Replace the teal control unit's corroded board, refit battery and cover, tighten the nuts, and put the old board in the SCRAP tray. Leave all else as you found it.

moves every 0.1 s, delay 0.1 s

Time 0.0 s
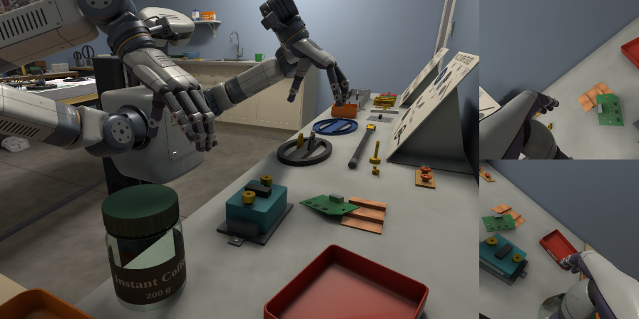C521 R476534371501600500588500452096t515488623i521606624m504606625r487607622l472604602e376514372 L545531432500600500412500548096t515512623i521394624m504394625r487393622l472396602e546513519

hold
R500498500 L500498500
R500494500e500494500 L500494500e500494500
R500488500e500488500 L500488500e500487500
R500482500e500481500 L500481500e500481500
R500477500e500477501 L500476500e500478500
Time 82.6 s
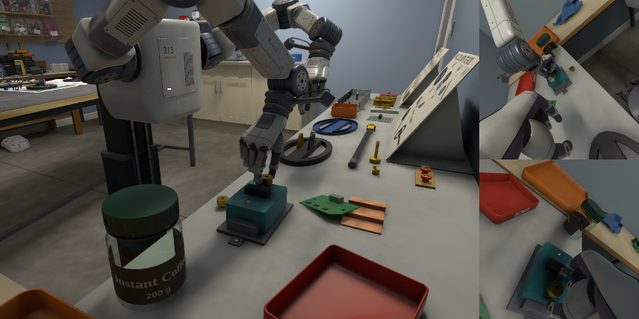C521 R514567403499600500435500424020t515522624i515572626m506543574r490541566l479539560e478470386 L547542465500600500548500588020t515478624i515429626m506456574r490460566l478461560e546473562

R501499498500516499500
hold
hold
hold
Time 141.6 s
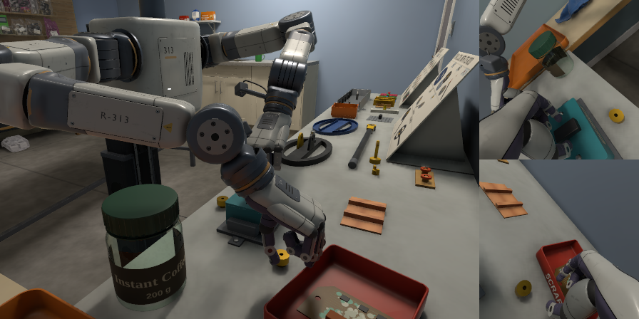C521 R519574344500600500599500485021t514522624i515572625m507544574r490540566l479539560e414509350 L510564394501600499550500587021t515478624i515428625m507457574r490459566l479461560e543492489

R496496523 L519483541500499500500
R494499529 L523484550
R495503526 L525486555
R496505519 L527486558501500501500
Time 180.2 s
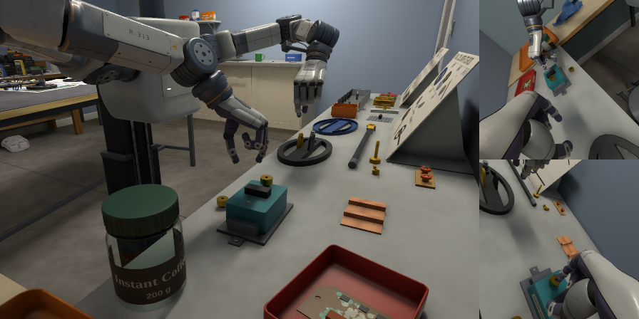C521 R504556404500600500599500515020t515522624i515572626m507544574r490540566l478539560e417485353 L545544464500600500548500588021t515478624i515428625m507457574r490459566l479461560e550488565

R492508500500463500500e488523495
R490512500500462500500e492530494
R487516500500460500500e498533495
R485520501500456500500e505533496
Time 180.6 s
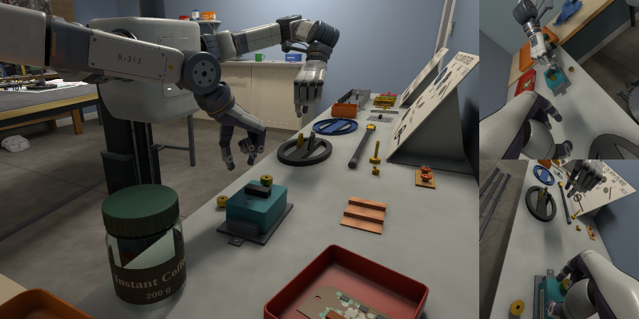C521 R500560405500600500580500560020t515522624i515572626m507544574r490540566l478539560e412493352 L545544464500600500548500588021t515478624i515428625m507457574r490459566l479461560e550488565

R483525502500451500500
R483527503500451500500
R485524503500456499500
R488518502500466500500
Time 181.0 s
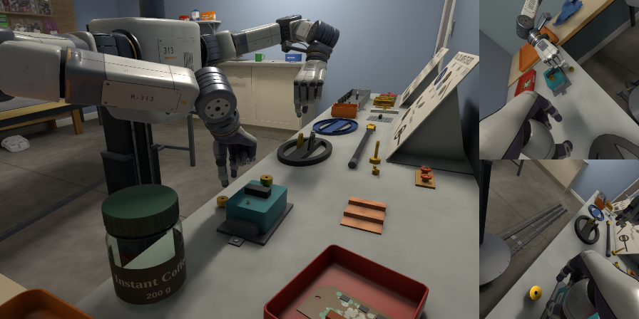C521 R493570406500600500523500597020t515522624i515571626m507544574r490540566l478539560e418504350 L545544464500600500548500588021t515478624i515428625m507457574r490459566l479461560e550488565

R491512501500477500500
R495506500500488500500
R498503500500495500500
hold
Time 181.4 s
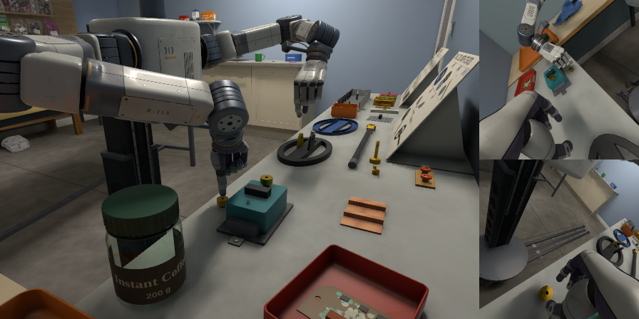C521 R491573406500600500501500600020t515522624i515572626m507544574r490540566l478539560e422506350 L545544464500600500548500588021t515478624i515428625m507457574r490459566l479461560e550488565

hold
R500502500t500496500i500504500
R499505500
R499510500t500497500
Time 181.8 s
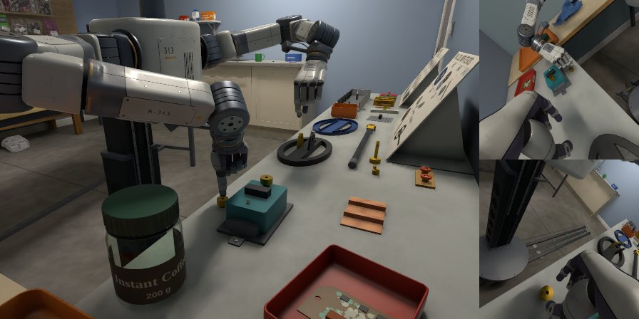C521 R491574406500600500501500600023t515520624i515574626m507544574r490540566l478539560e422506350 L545544464500600500548500588021t515478624i515428625m507457574r490459566l479461560e550488565

R499514499e502502500
R499516499e503501500
R499515500e504503501
R500512500
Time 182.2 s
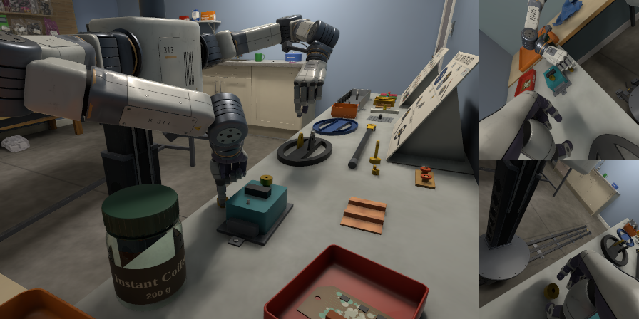C521 R490579406500600500501500600026t515518624i515575626m507544574r490540566l478539560e423507350 L545544464500600500548500588021t515478624i515428625m507457574r490459566l479461560e550488565

R500507500
R500503500
R500501500
hold
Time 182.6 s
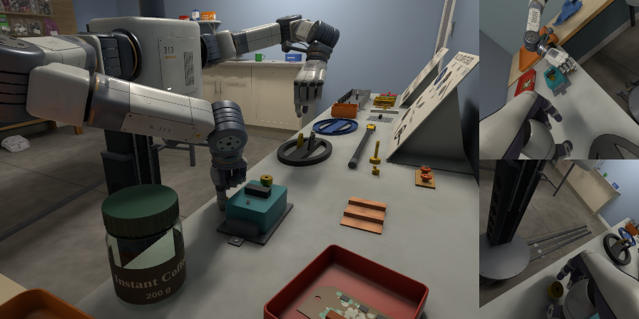C521 R490582406500600500501500600026t515518624i515575626m507544574r490540566l478539560e424508350 L545544464500600500548500588021t515478624i515428625m507457574r490459566l479461560e550488565

hold
Rt500505500i500495500
hold
Rt500505500i500494500
Rt500504500i500494500
Rt500503500i500494500
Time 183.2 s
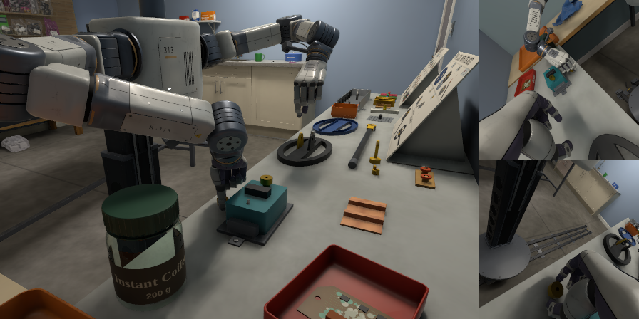C521 R490582406500600500501500600019t515523624i515571626m507544574r490540566l478539560e424508350 L545544464500600500548500588021t515478624i515428625m507457574r490459566l479461560e550488565

Rt500503500i500494500
Rt500504500i500499499
Rt500499500i500497499
Rt501504499i501493498m500500499r500500499
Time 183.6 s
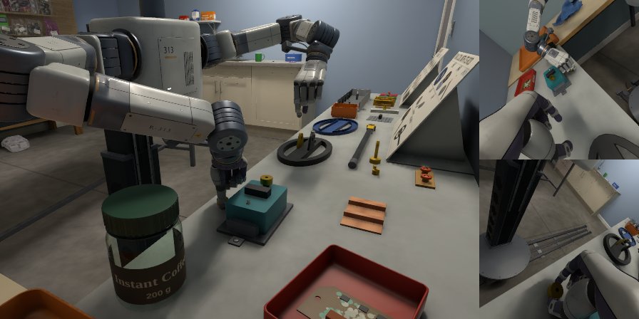C521 R490582406500600500501500600014t515526624i515566626m507544574r490540566l478539560e424508350 L545544464500600500548500588021t515478624i515428625m507457574r490459566l479461560e550488565

Rt501508498i502489498m500500497r500500497l501500498
Rt501512497i502488497
Rm500500497r500500497l501501497
R500499500t501512497m500500497r500500497
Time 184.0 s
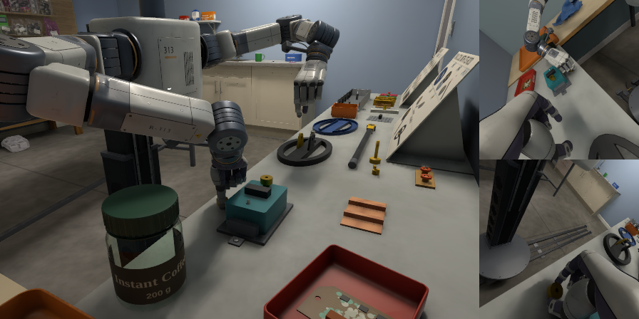C521 R490582406500600500501500600012t515526624i516563625m507544572r490540564l479539558e424508350 L545544464500600500548500588021t515478624i515428625m507457574r490459566l479461560e550488565

R500496500m500500497l500500498
R500490500500497500500m500500497r499500497l500500498
R500482500500492500500
R500473501500482500500m500500497r500501497l500501498
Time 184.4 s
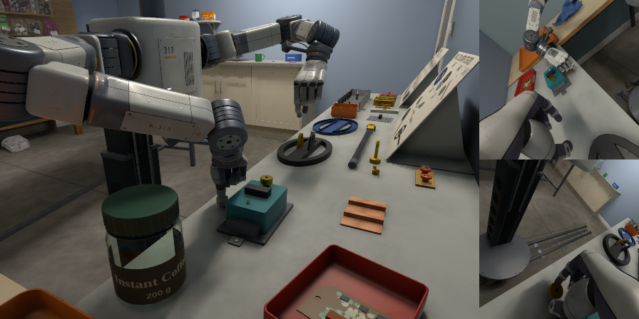C521 R490580406500600500500500600012t515526624i516563625m507544568r490540561l479540555e424508350 L545544464500600500548500588021t515478624i515428625m507457574r490459566l479461560e550488565

R500465501500470500500
R502461498500458500500m500500497r500501498l500501498e535485506
R505462493500449500500e544481510
R511469485500443500500e548483513
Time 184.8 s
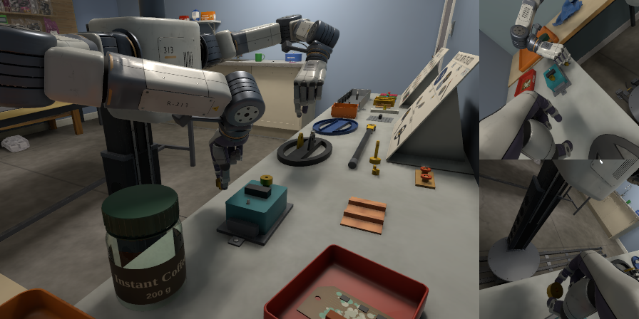C521 R490568406501600500465500594012t515527624i516563625m507544565r490541558l478541553e431504351 L545544464500600500548500588021t515478624i515428625m507457574r490459566l479461560e550488565

R516479476500440501500m500501499r500501499l500501499e549489516
R521489469499441501500e545486518
R524498463499441501500e539479519
R523503464499446500500e531477518
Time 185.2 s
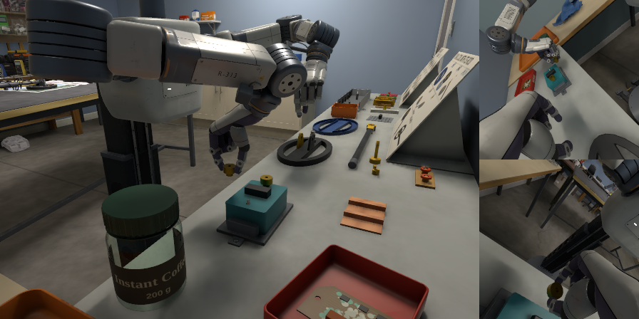C521 R496559398501600501409500542012t515527624i516563625m507545563r490542557l478542552e449498356 L545544464500600500548500588021t515478624i515428625m507457574r490459566l479461560e550488565

R520507468499454500500e521485513
R515510476499466500500e511495507
R509512484499478500500
R504511492499489500500
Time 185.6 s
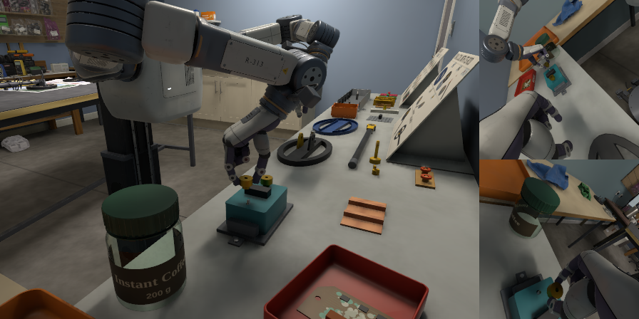C521 R503561385500600501402500481012t515527624i516563625m507545563r490542556l478542551e457492361 L545544464500600500548500588021t515478624i515428625m507457574r490459566l479461560e550488565

R502508497
R501504500
hold
hold
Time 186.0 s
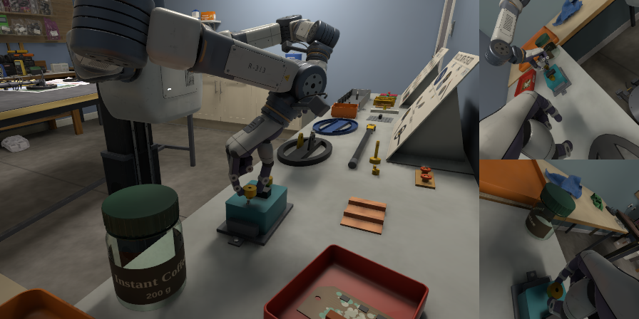C521 R504564383500600500404500472012t515527624i516563625m507545563r490542556l478542551e458493361 L545544464500600500548500588021t515478624i515428625m507457574r490459566l479461560e550488565

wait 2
R499501499
R498502499
R498504499
R499504500
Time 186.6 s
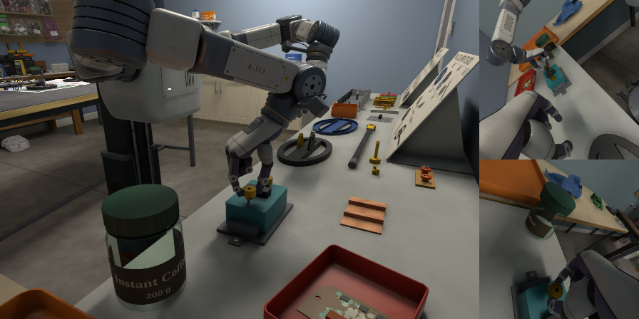C521 R504565383500600500404500472012t515527624i516563625m507545563r490542556l478542551e458494361 L545544464500600500548500588021t515478624i515428625m507457574r490459566l479461560e550488565

R499505500
R500506500t502512497r499501499
R500506500
R500504500
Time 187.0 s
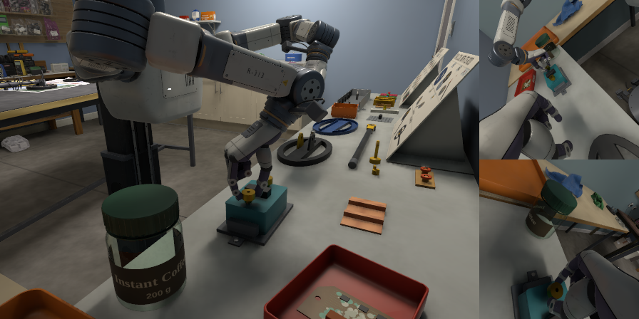C521 R504566383500600500404500472012t515526624i516563625m507545563r490543556l478542551e458495361 L545544464500600500548500588021t515478624i515428625m507457574r490459566l479461560e550488565

R500500500
hold
hold
hold
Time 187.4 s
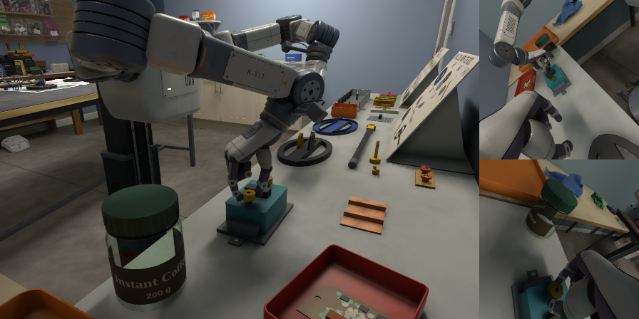C521 R504567383500600500404500472012t515527624i516563625m507545563r489543556l478542551e458495361 L545544464500600500548500588021t515478624i515428625m507457574r490459566l479461560e550488565

hold
hold
R500500499500514500500t502514497i501488497
R500500500500529500500t503518495i502484495
R501501499501545500500i502483495e493507495
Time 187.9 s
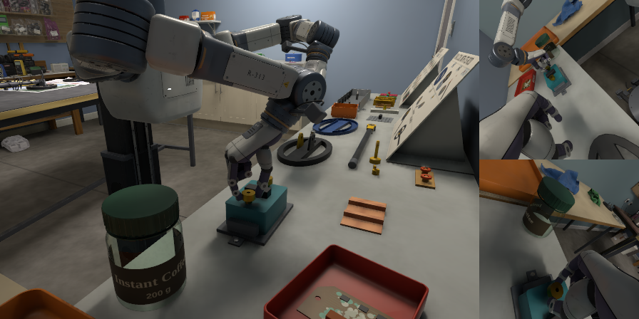C521 R504567383500600500402500482012t515527624i515563625m507545563r489543556l478542551e458495361 L545544464500600500548500588021t515478624i515428625m507457574r490459566l479461560e550488565

R501501499501552500500t503519495i503482494
R500500499500556500500
R500501499500557500500i503481494e474506487
R500501499500558500500
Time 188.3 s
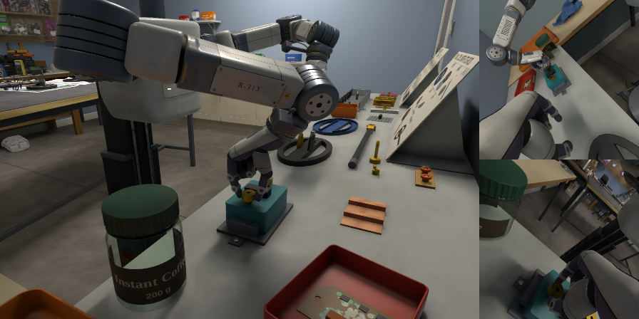C521 R504567383500600500413500549011t515528624i515564626m507545563r489543556l478542551e454498358 L545544464500600500548500588021t515478624i515428625m507457574r490459566l479461560e550488565

R500501499500558500500e461503485
R500501499500558500500
R500501499500558500500e450500487
R499501499500558499500
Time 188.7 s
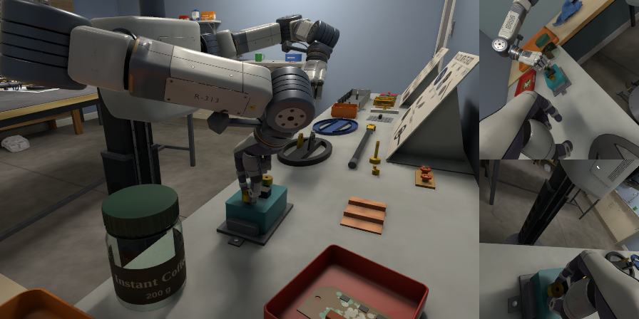C521 R504567383499600500473500596011t515528624i515564626m507545563r489543556l478542551e440500353 L545544464500600500548500588021t515478624i515428625m507457574r490459566l479461560e550488565

R499501499500557499500e445499492
R499501499500558499500
R499501499500557499500e453496499
R499501500500551499500
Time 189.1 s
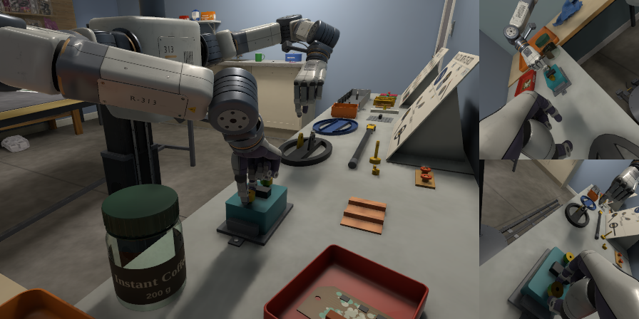C521 R504567383499600500548501587011t516529624i515564626m507545563r489543556l478542551e420500350 L545544464500600500548500588021t515478624i515428625m507457574r490459566l479461560e550488565

R499501500500545499500
R499501500500542500500
R499501500500539500500
R499501501500537500500e489506501
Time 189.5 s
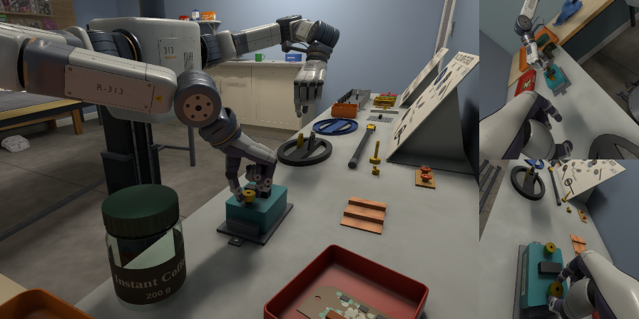C521 R504567383499600500590500543011t516529624i515564626m507545563r489543556l478542551e407498351 L545544464500600500548500588021t515478624i515428625m507457574r490459566l479461560e550488565

R499501501499537500500e492512499
R499501501499540500500
R499501500499542500500
R499501501499545500500t502517495
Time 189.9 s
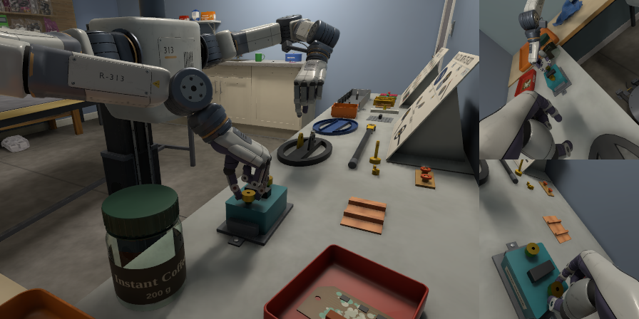C521 R504567383500600501600500493011t516529624i515564626m507545563r489543556l478542551e405501351 L545544464500600500548500588021t515478624i515428625m507457574r490459566l479461560e550488565

R499501501499550500500
R500501501499555500500e552495499
R500501501499558500500
R500501501499558501500
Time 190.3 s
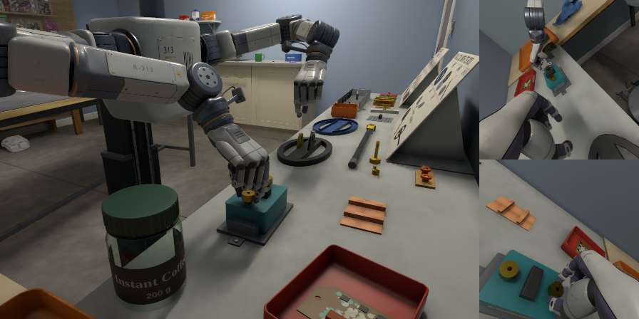C521 R504567383501600501573500431011t516529624i515564626m507545563r489543556l478542551e417501350 L545544464500600500548500588021t515478624i515428625m507457574r490459566l479461560e550488565

R500501501500558501500e563500511
R500501501500557501500e560498516
R500501501500558502500e555485519
R500501501500557502500e550472523
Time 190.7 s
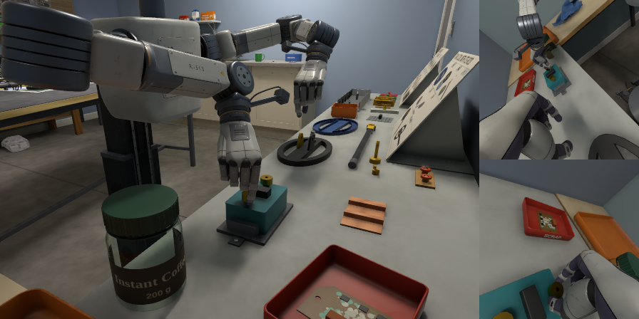C521 R504567383501600501504501400011t515529624i515564626m507545563r489543556l478542551e440500353 L545544464500600500548500588021t515478624i515428625m507457574r490459566l479461560e550488565

R500501501500558502500e541468523
R500501500499550501500e529479518
R500501500500533501500
R501502504501516502500e512490509
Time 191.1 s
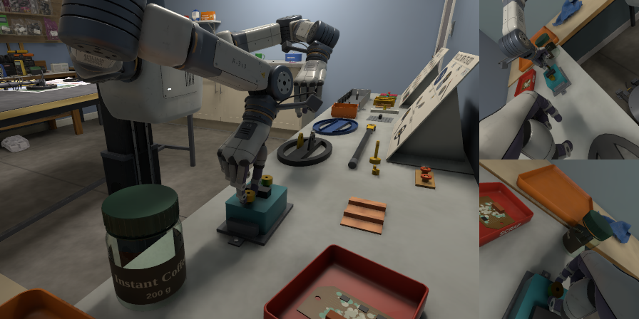C521 R504567383501600500438500422011t515529624i515564626m507545563r489543556l478542551e456491360 L545544465500600500548500588021t515478624i515428625m507457574r490459566l479461560e550488565

R501504505502508502500e519458524
R500502502500508501500e522434538
R500500500500510500500t500515495i503479493e520439541
R500500499500510500500e515460534
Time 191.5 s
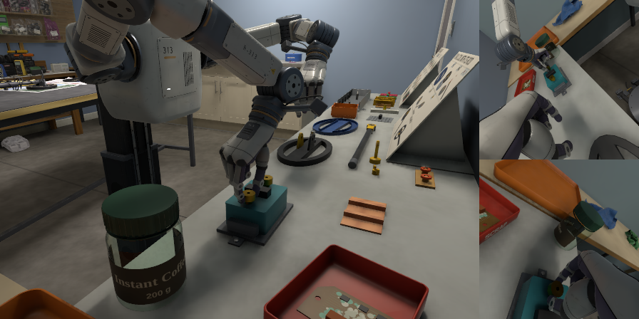C521 R504567383500600500427500432011t516529624i515565626m507545563r489543556l478542551e462477368 L545544464500600500548500588021t515478624i515428625m507457574r490459566l479461560e550488565

R500501499501509500500e512476525
R500501499500508500500e509485518
hold
Rt502518495
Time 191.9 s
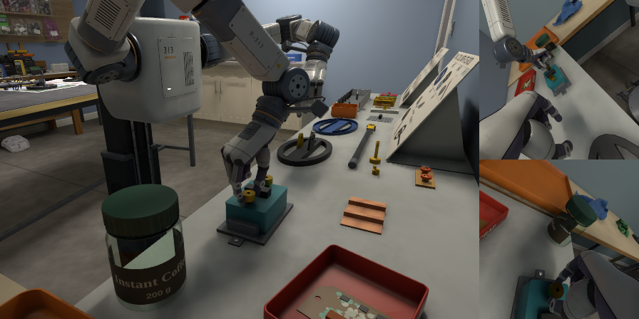C521 R504567383500600500419500441011t514528624i515563626m507545563r489543556l478542551e467465379 L545544464500600500548500588021t515478624i515428625m507457574r490459566l479461560e550488565

hold
hold
R500501500501498500500t502511498i502488497
R500501500501494500500t500502500i500498500e496504494
R500501501501482500500t500498500i500502500e491510485
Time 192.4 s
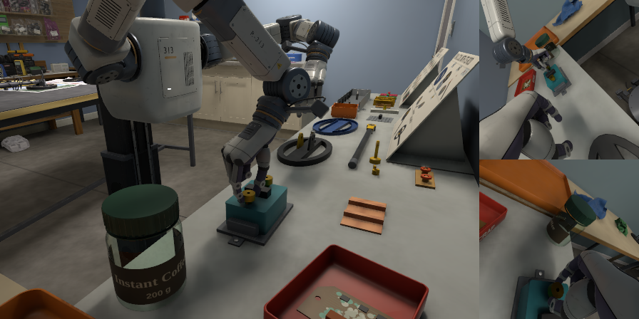C521 R504567383500600500419500441012t514528624i515564626m507545563r489543556l478542551e468465379 L545544464500600500548500588021t515478624i515428625m507457574r490459566l479461560e550488565

R500501500500469500500t500496500i500503500e484517476
R499501500500456500500t500494499i500507499m500500502r500499501l500499501e476525467
R500501500500447499500t500496500m500500504r500499502e467532461
R500500501500442499500t500498500m500500506r500498506l500498503e458540457
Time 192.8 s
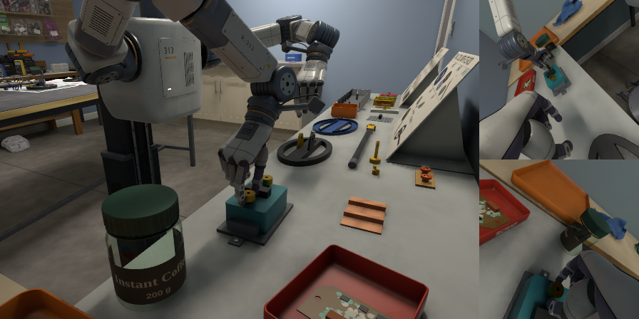C521 R504567383499600501445500416017t515524624i515568626m507545563r489543556l478542551e462471371 L545544464500600500548500588021t515478624i515428625m507457574r490459566l479461560e550488565

R500500501500441499500i500501500m499500506r500499504l501498506e450541460
R500500500500441499500t500499501i500499500m499500505e443536466
R500500500500441499500m500499504r501498503l500500503e436532472
R500499500500441499500m500499503r501498503l501500502
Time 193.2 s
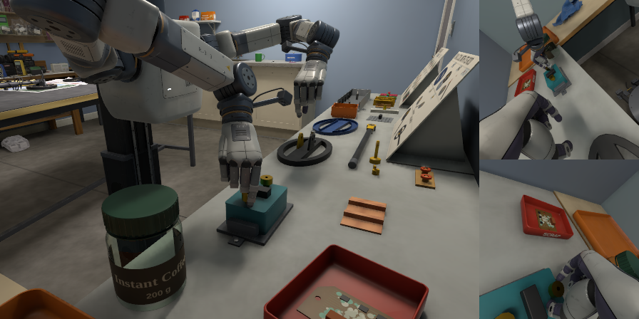C521 R504567383499600501521501402021t515522624i515572625m506545571r490541561l478539557e443485357 L545544464500600500548500588021t515478624i515428625m507457574r490459566l479461560e550488565

R499500500500441499500m500500502r500499503e429526485
R500499500500443499500m500500501
R499500499500445499500m500500501r500501501l500500501
R500500499500450499500r500501501
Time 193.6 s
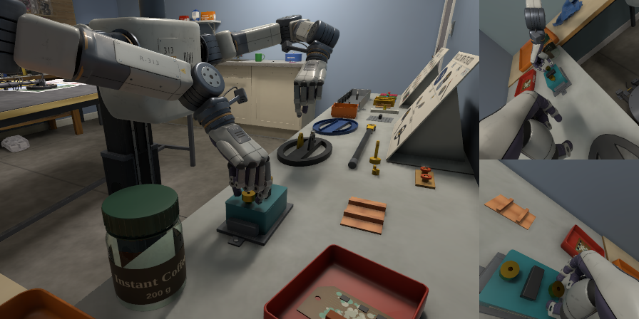C521 R504567383499600500583501445021t515522625i515572625m506544573r490539564l479539559e418495351 L545544464500600500548500588021t515478624i515428625m507457574r490459566l479461560e550488565

R500500500501456499500r500501501
R501500500501461499500
R501500499501463499500
R501500499500464499500
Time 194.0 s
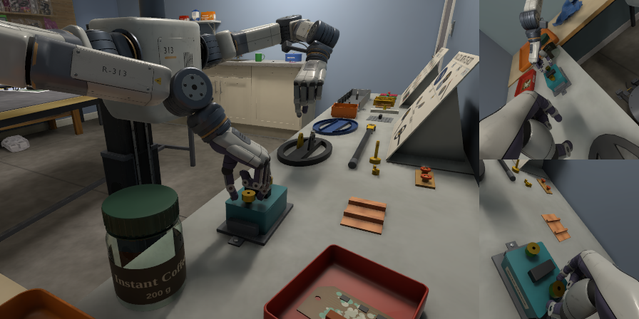C521 R504567383499600500600501503020t515522625i515572625m506543574r490540566l479539560e406497352 L545544464500600500548500588021t515478624i515428625m507457574r490459566l479461560e550488565

R501500499500464499500e505509499
R501500500500462500500e508517497
R500500500500458500500
R500500500501453500500e524514497
